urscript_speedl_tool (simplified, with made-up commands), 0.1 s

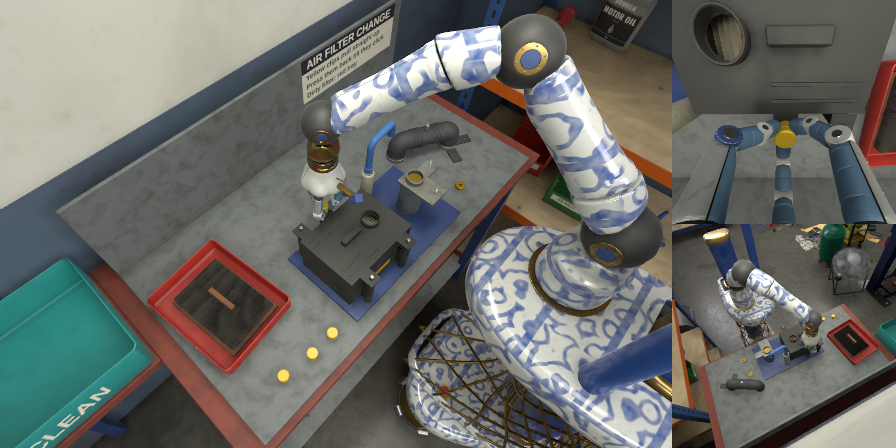R -19 760 526, 0 100 0, -96 0 -29, 12, tips 0 -13 145, 13 7 145, -13 6 144. Base. Camera 1725, 1 85 53, 100 -1 0

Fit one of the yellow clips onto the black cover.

speedl(in_tool([0.000, 0.000, 0.000, 0.00, 0.00, 0.00]), a=5)
rq_move(218)
set_thumb([0.000, 0.000, 0.000])
set_index([0.000, 0.000, 0.000])
set_middle([0.000, 0.000, 0.000])
set_base([0.000, 0.000, 0.00])
